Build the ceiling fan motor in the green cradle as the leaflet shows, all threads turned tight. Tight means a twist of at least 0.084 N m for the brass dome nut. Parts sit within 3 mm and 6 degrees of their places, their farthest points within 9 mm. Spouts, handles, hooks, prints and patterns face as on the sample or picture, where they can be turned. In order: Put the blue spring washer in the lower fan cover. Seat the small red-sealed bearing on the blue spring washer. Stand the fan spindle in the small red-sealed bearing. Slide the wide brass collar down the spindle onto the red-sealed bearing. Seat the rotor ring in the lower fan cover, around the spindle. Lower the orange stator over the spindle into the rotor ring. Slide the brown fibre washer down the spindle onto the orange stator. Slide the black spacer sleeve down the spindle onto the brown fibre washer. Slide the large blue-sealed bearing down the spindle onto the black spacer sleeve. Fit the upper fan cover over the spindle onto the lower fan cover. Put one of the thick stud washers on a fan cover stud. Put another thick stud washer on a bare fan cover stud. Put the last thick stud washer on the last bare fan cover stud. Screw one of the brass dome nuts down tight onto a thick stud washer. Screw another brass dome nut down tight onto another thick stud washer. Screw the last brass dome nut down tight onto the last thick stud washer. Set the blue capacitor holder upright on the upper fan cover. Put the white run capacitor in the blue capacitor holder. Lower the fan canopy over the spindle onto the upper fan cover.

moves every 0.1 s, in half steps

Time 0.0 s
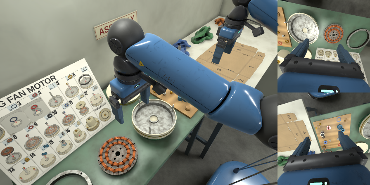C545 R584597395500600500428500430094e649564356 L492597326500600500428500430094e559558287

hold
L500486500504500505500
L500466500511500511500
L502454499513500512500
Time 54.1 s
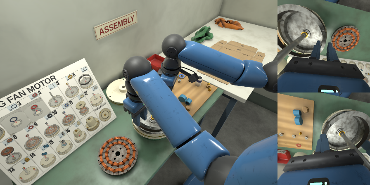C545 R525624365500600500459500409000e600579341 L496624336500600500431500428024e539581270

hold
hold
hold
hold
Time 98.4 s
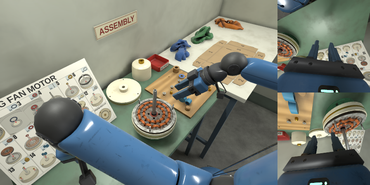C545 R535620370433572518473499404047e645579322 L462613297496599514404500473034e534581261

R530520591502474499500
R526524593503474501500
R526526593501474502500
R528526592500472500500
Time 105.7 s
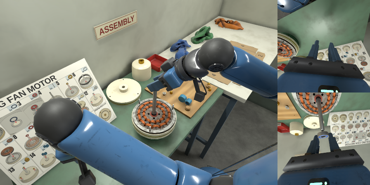C545 R509594352443572538444500417033e616582333 L462613297496599514404500473034e535581261

R500508500
R498516501
R498518501501500502500
R500514500
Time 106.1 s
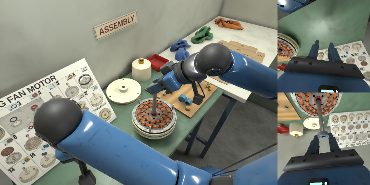C545 R508598352442572539444499417033e617582333 L462613297496599514404500473034e535581261

R502508499
hold
hold
hold
R499516498499500498500
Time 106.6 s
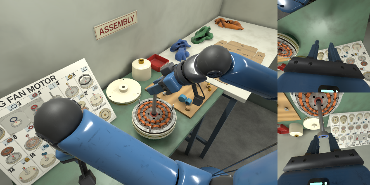C545 R508598352442572539444499417033e618582333 L462613297496599514404500473034e535581261

R501532497
R504546499
R502556499
R502568499
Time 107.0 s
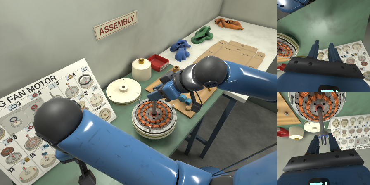C545 R508607352443572539444500417033e620582333 L462613297496599514404500473034e535581261

R502576499
R500570500
R500556500
R500538500
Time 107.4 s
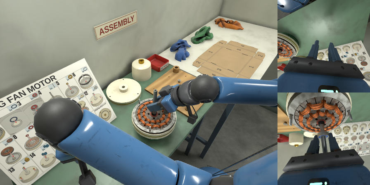C545 R509622352443572539444500417033e622582333 L462613297496599514404500473034e535581261

R500524500
R500512500
R502506499499500498510
hold
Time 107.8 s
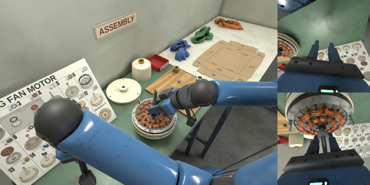C545 R508625352442572539444500417033e622582333 L462613297496599514404500473034e535581261

hold
hold
hold
hold
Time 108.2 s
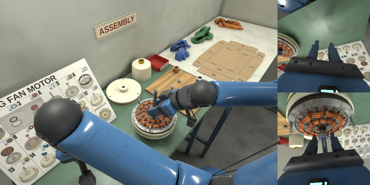C545 R509626352443573538444500417043e622582333 L462613297496599514404500473034e535581261

R500494500
R500478500
R500468500
R500476500
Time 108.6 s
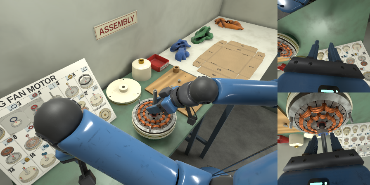C545 R509623352443573538444500417043e622582333 L462613297496599514404500473034e534581261

hold
hold
R500500500500500500478
hold
hold
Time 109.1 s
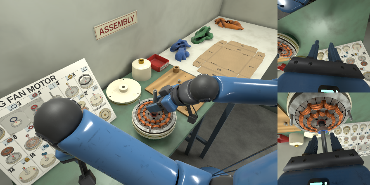C545 R509621352443573538444500417039e622582333 L462613297496599514404500473034e535581261

hold
hold
hold
R500502500
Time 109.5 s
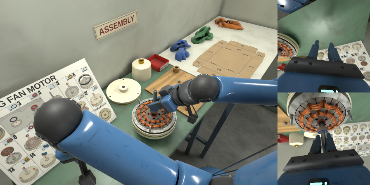C545 R509621352443573538444500417021e622582333 L462613297496599514404500473034e535581261

R500512500
R502524499
R503534501
R507548502
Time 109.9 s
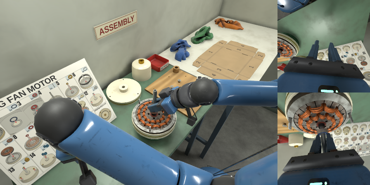C545 R508624352442571539444499417021e622582333 L462613297496599514404500473034e535581261

R508554503
R508552503
R508546503
hold
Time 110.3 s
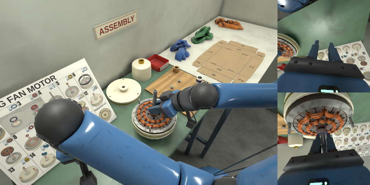C545 R508626352440570539444499417021e623582333 L463613297496599514404500473034e535581261

hold
hold
R506534504497500493500
R505520502499500496500
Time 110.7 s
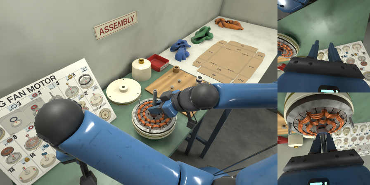C545 R509626352440569539445499417021e623582333 L462613297496599514404500473034e535581261

R501510502499500498500
R500500500499500498538
R514488491
R529476481
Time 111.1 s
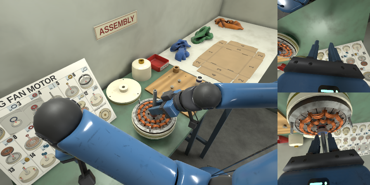C545 R510624350440569539444499417035e625582333 L462613297496599514404500473034e534581261

R543466471
R551462466
R544466470
R529476481
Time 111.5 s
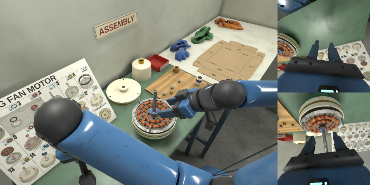C545 R520616344440569539445499417059e633582335 L462613297496599514404500473034e534581261

R513490489
R503498497
hold
hold
hold
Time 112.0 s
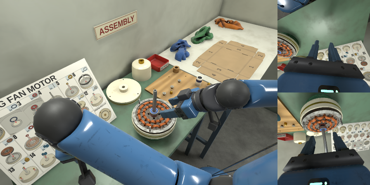C545 R521615343440570539444499417059e635582335 L462613297496599514404500473034e534581261

hold
hold
R484486515
R466468530500498500500
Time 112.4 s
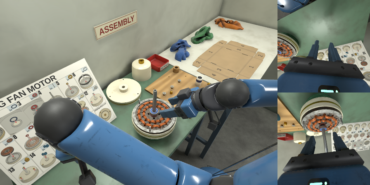C545 R520614344440570539445499417059e633582335 L462613297496599514404500473034e534581261

R453444535500494500500
R445424536500492500500
R441416537500490500500
R439416536499490498500
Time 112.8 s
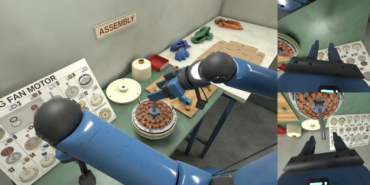C545 R508599352438570535450499414059e621582333 L462613297496599514404500473034e535581261

R435426542499492498500
R429440550500492500500
R424468561500492500500
R424496569499494498500
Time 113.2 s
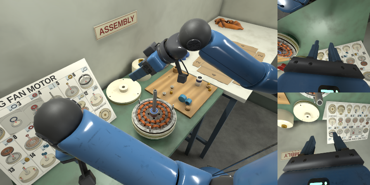C545 R492587363436570531455499410059e602580336 L462613297496599514404500473034e535581261

R430524575501494497500
R439542576502494499500
R454558575500494500500
R466570575500492500500
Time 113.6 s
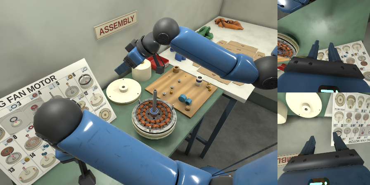C545 R480593378436571529459500409059e590575343 L462613297496599514404500473034e535581261

R476578573500492500500
R481584569500494500500
R485590563500496500500
R489594555500496500500
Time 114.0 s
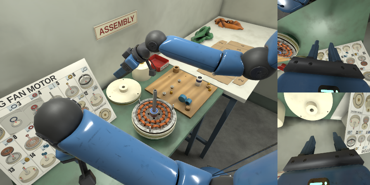C545 R474613396435572525464500407059e585572350 L462613297496599514404500473034e535581261

R492598546500496500500
R494598536
R501582519500498500500
R503560503
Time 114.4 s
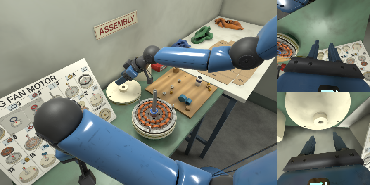C545 R472632404434572523467500406059e579567356 L462613297496599514404500473034e535581261

R504532499
hold
R501502497
hold
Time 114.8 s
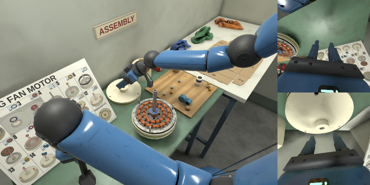C545 R472636404434572523467500406059e578566356 L462613297496599514404500473034e535581261

hold
hold
R502522499501500497500
R502540499
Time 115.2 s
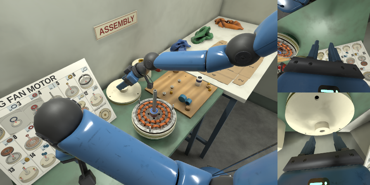C545 R472640404435572523467500406059e576565357 L462613297496599514404500473034e535581261

R502540499
R502530499500502500500
R502516499
hold
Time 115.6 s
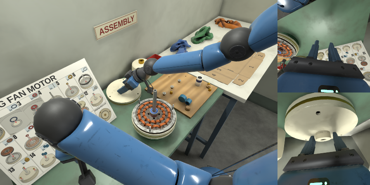C545 R473645404435572524466500406059e572562359 L462613297496599514404500473034e535581261

hold
R500498500500500500460
R500500500500500500460
R500500500500500500460
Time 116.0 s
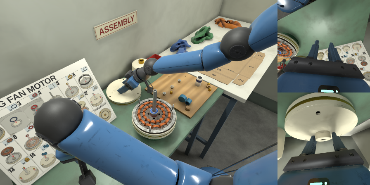C545 R473645404435572524466501406048e572562359 L462613297496599514404500473034e535581261

R500500500500500500460
R500498500500500500490
R500498500500500500490
R500498500500500500490
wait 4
R500484500500498500500
